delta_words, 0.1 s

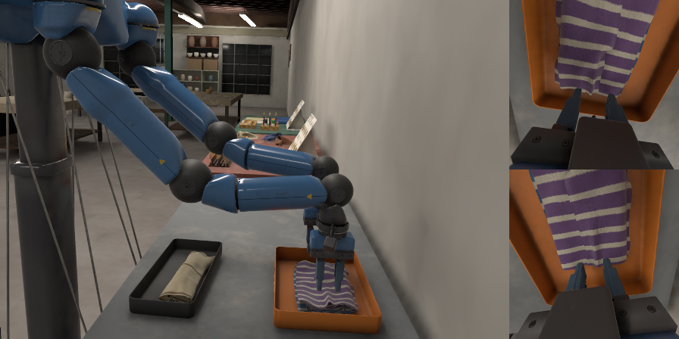R 187 475 924, 0 100 0, 100 0 -5, 31. L 196 476 1137, 0 100 0, -100 0 5, 43. Base. Camera 1342, 1 22 98, 100 -4 0

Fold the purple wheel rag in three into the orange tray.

R left 12 down 2 away 1 tipaway 0 open 12 L left 12 down 1 away 1 open 4 B500500500
